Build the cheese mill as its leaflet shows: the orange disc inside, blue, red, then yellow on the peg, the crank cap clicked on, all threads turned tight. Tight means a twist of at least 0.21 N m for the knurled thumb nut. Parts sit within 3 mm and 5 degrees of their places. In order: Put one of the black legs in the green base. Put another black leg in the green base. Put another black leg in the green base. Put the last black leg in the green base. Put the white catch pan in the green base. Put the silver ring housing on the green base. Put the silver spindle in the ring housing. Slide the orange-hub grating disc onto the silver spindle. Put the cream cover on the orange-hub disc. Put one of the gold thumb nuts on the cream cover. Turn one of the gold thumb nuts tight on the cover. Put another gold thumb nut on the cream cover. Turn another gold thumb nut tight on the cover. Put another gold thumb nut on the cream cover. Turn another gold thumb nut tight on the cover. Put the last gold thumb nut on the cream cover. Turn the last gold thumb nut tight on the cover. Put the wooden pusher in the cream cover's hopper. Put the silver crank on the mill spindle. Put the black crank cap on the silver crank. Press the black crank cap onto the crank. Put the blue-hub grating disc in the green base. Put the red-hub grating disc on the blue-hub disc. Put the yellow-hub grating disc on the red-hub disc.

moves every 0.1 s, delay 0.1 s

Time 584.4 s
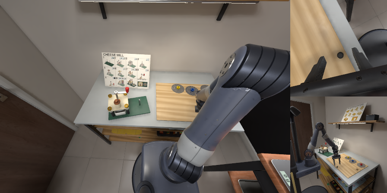C552 R602662328536593490476499403056e560535295

R500516499501500500500
R500513499
R500509500
hold
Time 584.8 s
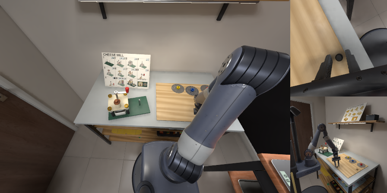C552 R602668327536593491475500403033e562538298

R500500500
hold
R500500499
R500500499500500500466
hold
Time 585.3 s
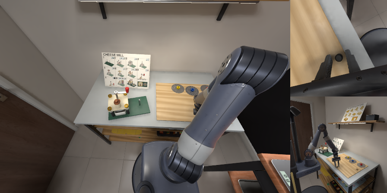C552 R602668327536593491475500403033e562538299

hold
hold
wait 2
R500499500
R500495500
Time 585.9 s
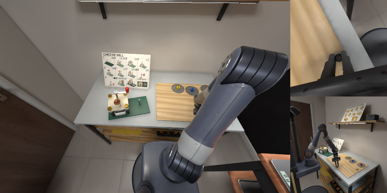C552 R602668327536593491475500403017e562538299

R500490500
R500485499
R500483499499500500500
R500485500
